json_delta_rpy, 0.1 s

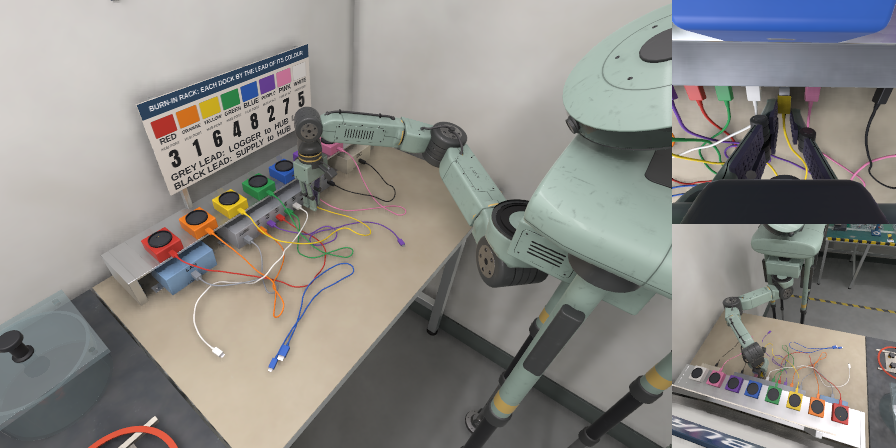R 771 32 889, 0 0 -100, 2 -100 0, 15. Base. Camera 150 638 1582, 49 -56 -67, -76 -66 -1

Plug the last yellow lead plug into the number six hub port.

{"arm": {"position": {"x": 2.3, "y": 0.2, "z": -0.1}, "grip": 0.06}}
